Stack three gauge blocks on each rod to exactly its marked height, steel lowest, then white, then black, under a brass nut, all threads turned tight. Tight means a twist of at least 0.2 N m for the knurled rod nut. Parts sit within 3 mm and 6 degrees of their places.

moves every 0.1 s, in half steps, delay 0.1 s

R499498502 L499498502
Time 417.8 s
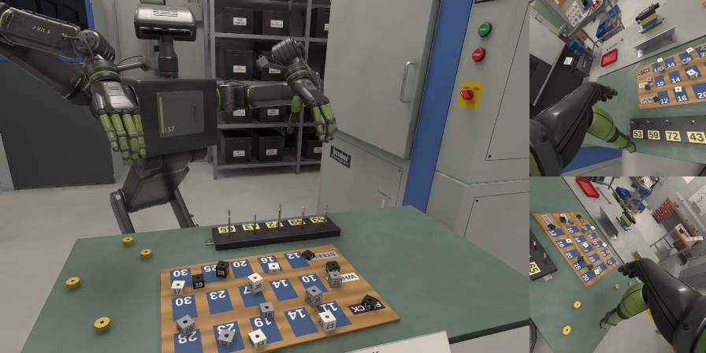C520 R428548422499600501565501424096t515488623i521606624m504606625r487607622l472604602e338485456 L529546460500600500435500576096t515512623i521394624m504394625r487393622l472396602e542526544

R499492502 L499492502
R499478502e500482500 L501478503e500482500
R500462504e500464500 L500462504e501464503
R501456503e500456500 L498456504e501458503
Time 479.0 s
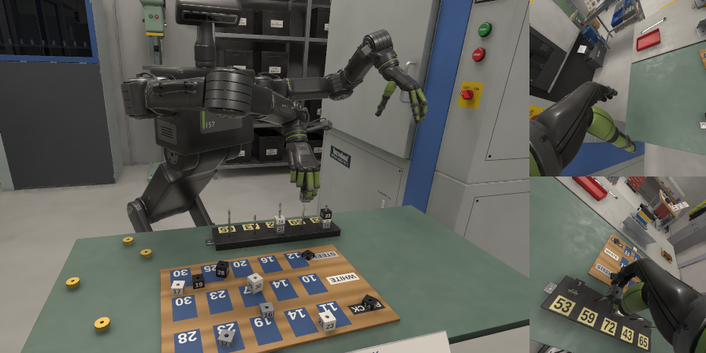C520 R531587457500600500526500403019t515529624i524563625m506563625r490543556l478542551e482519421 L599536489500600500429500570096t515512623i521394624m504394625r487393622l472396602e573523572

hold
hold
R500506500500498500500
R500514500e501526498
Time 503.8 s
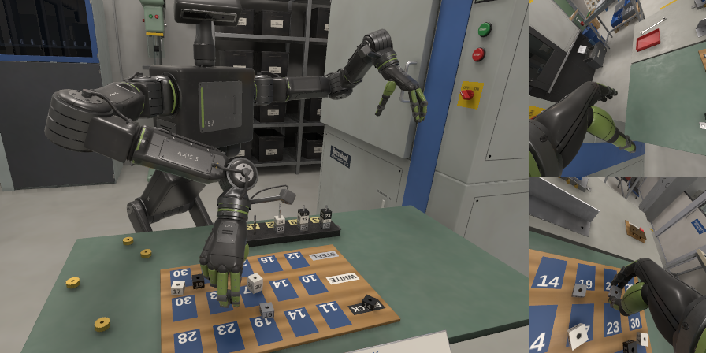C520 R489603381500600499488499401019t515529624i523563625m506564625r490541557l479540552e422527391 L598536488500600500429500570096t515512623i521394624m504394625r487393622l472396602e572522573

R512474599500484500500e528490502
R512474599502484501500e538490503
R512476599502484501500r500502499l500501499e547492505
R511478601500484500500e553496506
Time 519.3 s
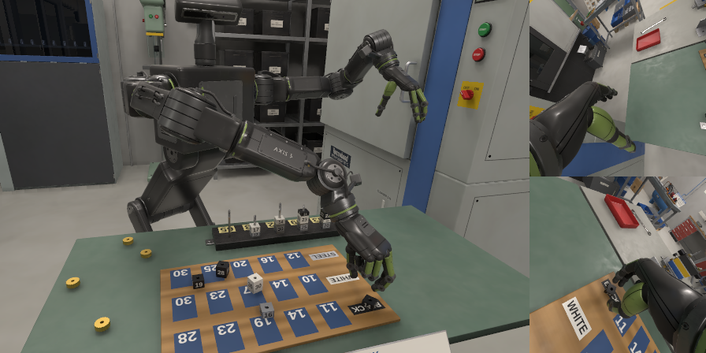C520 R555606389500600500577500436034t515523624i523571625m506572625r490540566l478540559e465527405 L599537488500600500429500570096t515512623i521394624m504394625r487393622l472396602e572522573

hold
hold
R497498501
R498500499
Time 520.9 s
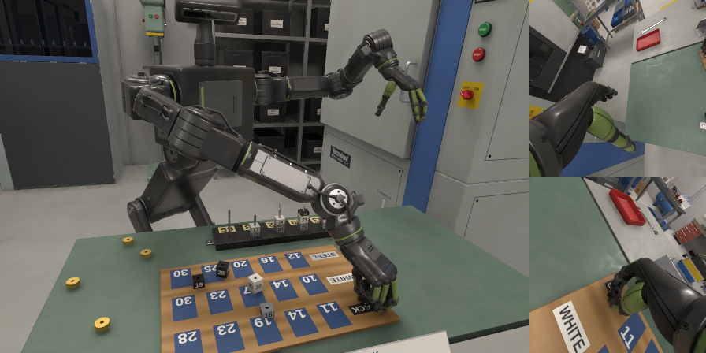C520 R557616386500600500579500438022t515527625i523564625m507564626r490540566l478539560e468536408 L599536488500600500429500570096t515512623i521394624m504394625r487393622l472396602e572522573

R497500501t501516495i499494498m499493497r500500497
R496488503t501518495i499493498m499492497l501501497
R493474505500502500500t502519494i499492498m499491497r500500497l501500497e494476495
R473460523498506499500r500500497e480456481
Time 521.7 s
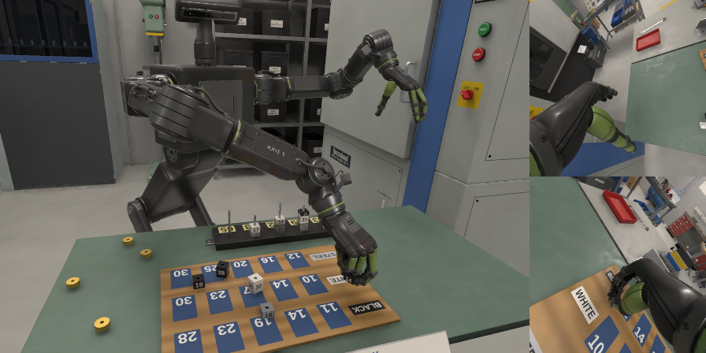C520 R547605396500600499572499430019t515529624i523563625m506563625r490540560l479540555e461525403 L598536488500600500429500570096t515512623i521394624m504394625r487393622l472396602e572522573

R429472572502522501500e476470490
R429470572502522501500r500501498l500501498
R427474571502520501500
R429474572500520500500r499501498l500501498
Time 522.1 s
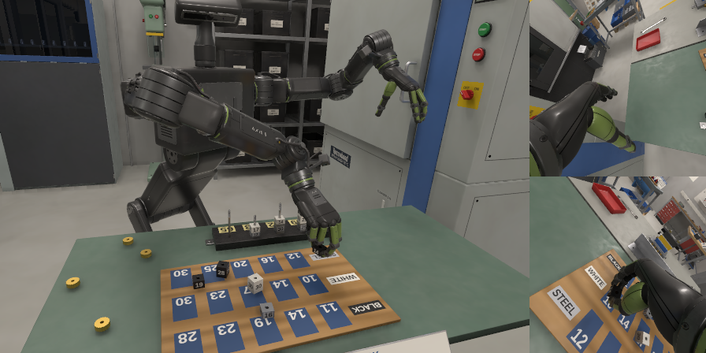C520 R532599412501600500560499420019t515529624i524563625m506563625r490541558l479541552e455518400 L599537488500600500429500570096t515512623i521394624m504394625r487393622l472396602e572523573

R429480572499522502500e505486503
R429480572501522503500e515482510
R428482574502520501500r500502499
R425486575502520501500
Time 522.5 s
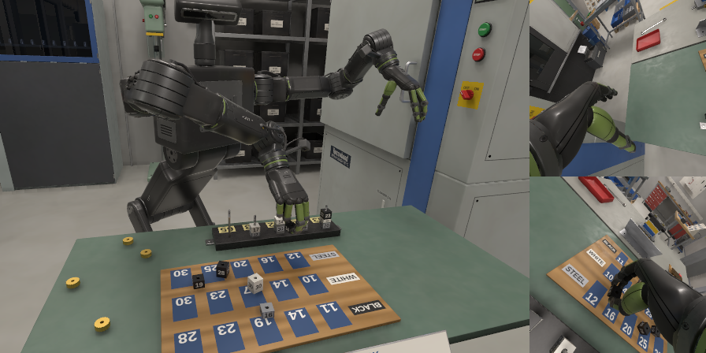C520 R517595427501600500546499411019t515529624i524563625m506563625r490542556l478542551e455514400 L599536488500600500429500570096t515512623i521394624m504394625r487393622l472396602e572522573

R425486575502522501500e531504515
R429492572501522503500e542508523
R435498569499518502500e549516528
R450506551499514502500
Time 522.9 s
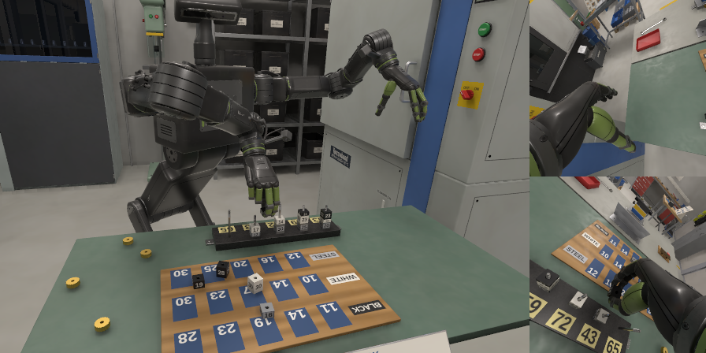C520 R502592443501600500532499405019t515529624i524563625m506563625r490543555l478542551e461515403 L599536488500600500429500570096t515512623i521394624m504394625r487393622l472396602e572522573

R470510530502510501500
R485508513
R494502504
hold
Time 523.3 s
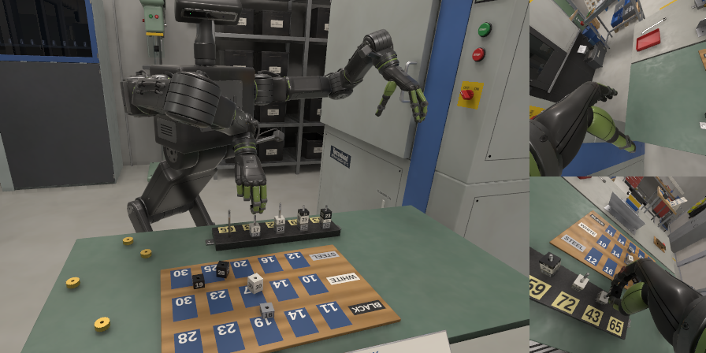C520 R497594448501600500526500404019t515529624i524563625m506563625r490543555l478542551e466519406 L599536488500600500429500570096t515512623i521394624m504394625r487393622l472396602e572522573

hold
R497506501499496502500
R497514501500492500500
R497516501500492500500
R498516499
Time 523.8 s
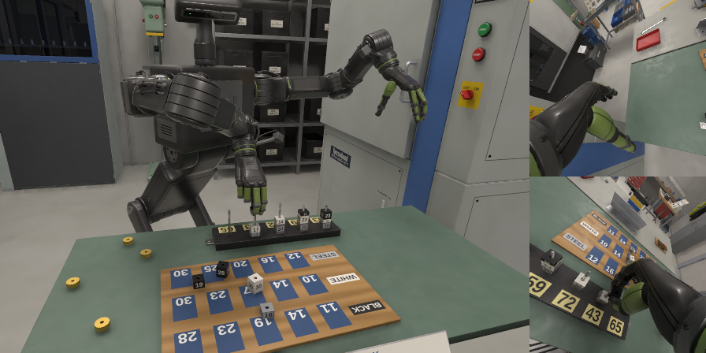C520 R497596449500600500530500405019t515529624i524563625m506563625r490543555l478542551e467521406 L599536488500600500429500570096t515512623i521394624m504394625r487393622l472396602e572522573

R498526499
R497534501
R497530501
R497520501t501513496i499494498m500493497
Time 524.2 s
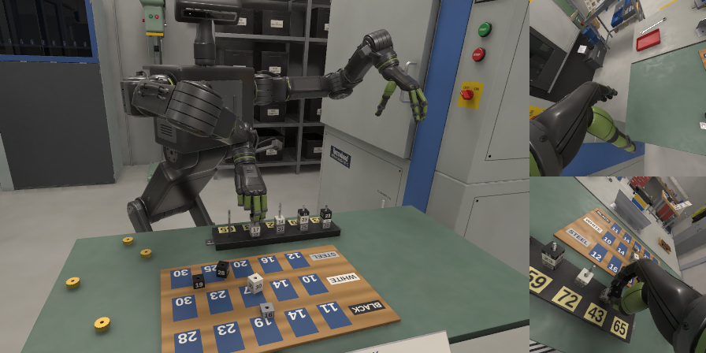C520 R497602449500600500531500405019t515529624i524563625m506563625r490543555l478542551e468525407 L599536488500600500429500570096t515512623i521394624m504394625r487393622l472396602e572522573

Rt500504499i500498499m500498499
Rt500499500i500501500m500501500
Rt500497500i500503500m500503500
Rt500495500i500505500m500505500
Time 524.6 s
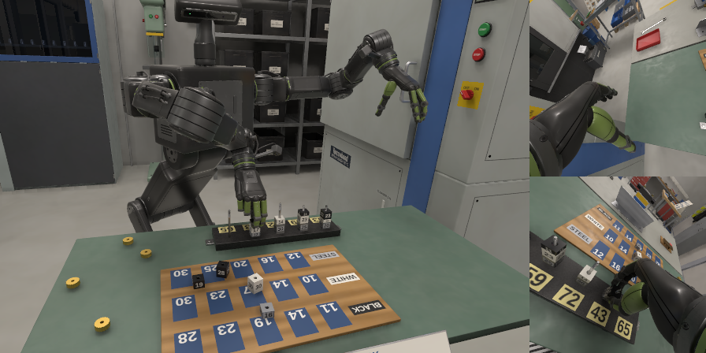C520 R497604449500600500531500405021t515528624i524564625m506564625r490543555l478542551e468526407 L599536488500600500429500570096t515512623i521394624m504394625r487393622l472396602e572522573

Rt500493500i500507500m500508500r500498504l500499504
Rt500496500i500505500m500506500l500499503
Rm500503500r500498507l501498506
Rl500500503
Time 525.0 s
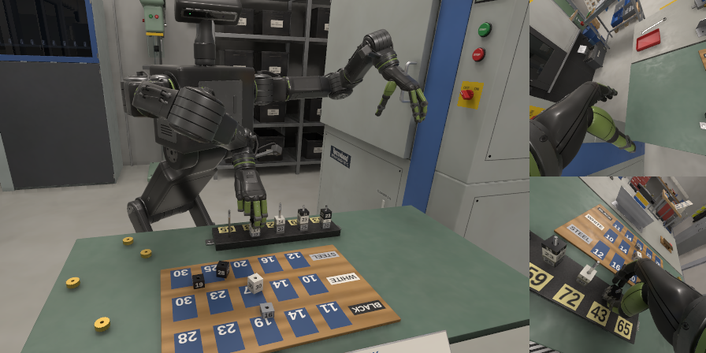C520 R497604449500600500531500405034t515522624i524571625m506571625r490542558l478541553e468526407 L599536488500600500429500570096t515512623i521394624m504394625r487393622l472396602e572522573

Rr500500502l500500503
Rr500500502l500500502
R498498499r500500502
hold
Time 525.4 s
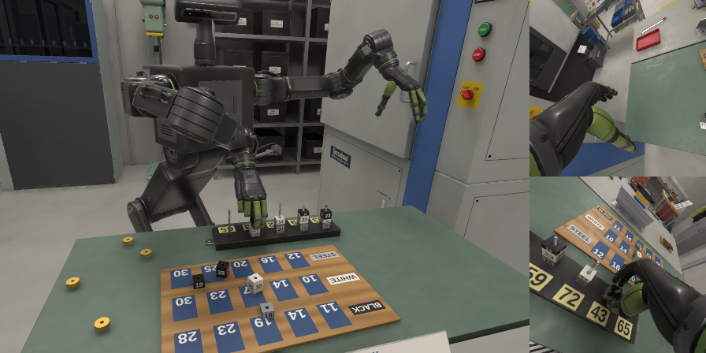C520 R497604449500600500531500405034t515522624i524571625m506572625r490541563l478540558e468526407 L599536488500600500429500570096t515512623i521394624m504394625r487393622l472396602e572522573

Rr500500502l501500501
hold
hold
Rr500499501l500499501
hold
R496500498
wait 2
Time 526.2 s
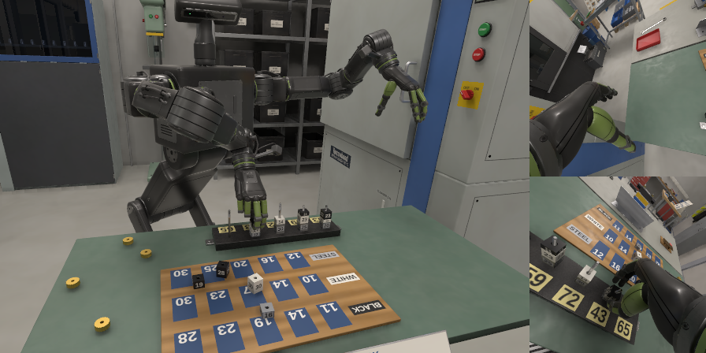C520 R497604448500600500531500405034t515522624i524571625m506572625r490540566l478539560e468526407 L599536488500600500429500570096t515512623i521394624m504394625r487393622l472396602e572522573

R497498501
hold
R497492501
R497480501
R498462499e496468498
R497440501
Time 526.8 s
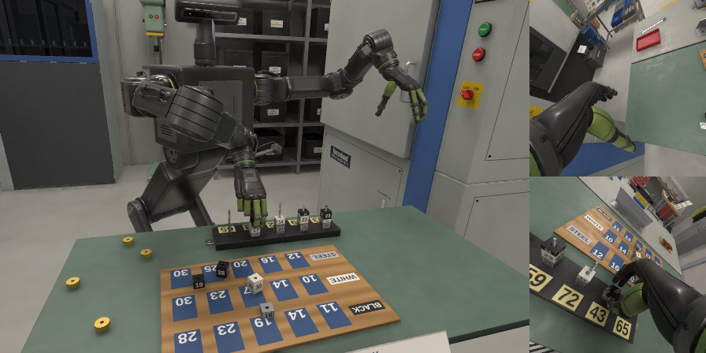C520 R497603449500600500531500405034t515522624i524571625m506572625r490540566l478539560e467525407 L599536488500600500429500570096t515512623i521394624m504394625r487393622l472396602e572522573

R495424502
R496420500e488426505
R496434500e489422508
R497452501e490448506
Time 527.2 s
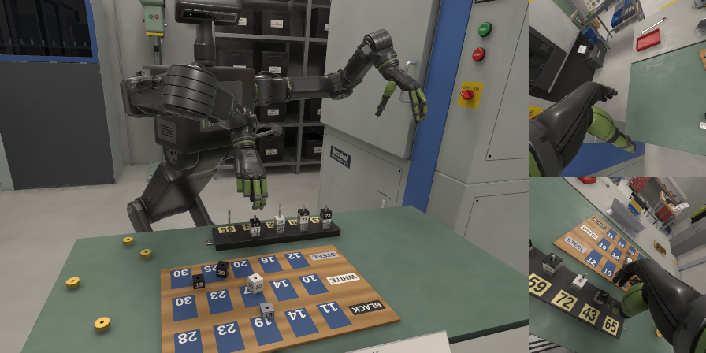C520 R496588448500600500531500405034t515522624i524571625m506572625r490540566l478539560e465513406 L599536488500600500429500570096t515512623i521394624m504394625r487393622l472396602e572522573

R497474501
hold
R498498499
hold
